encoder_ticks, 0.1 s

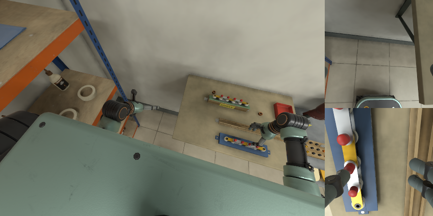R joints 3 34 89 34 -93 0, 432 -434 933, 0 0 -100, 100 0 0, 74, tips 0 -45 146, 12 46 147, -12 45 146. L joints -28 4 138 12 -72 96, 393 204 1041, 60 -17 -78, -2 -98 20, 126, tips 0 75 145, 12 -74 147, -12 -74 147. Torso joints 891. Base. Camera 112 18 1633, 44 13 -89, 29 -96 0
2086,2433,3066,2433,991,2043,74,0,-45,146,12,46,147,-12,45,146,1727,2090,3622,2184,1226,3140,126,0,75,145,12,-74,147,-12,-74,147,891,0,0,2048

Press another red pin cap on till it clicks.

2087,2421,3049,2421,1003,2035,74,0,-45,146,12,45,147,-12,45,146,1727,2090,3621,2184,1227,3139,126,0,75,145,12,-74,147,-12,-74,147,891,0,0,2048
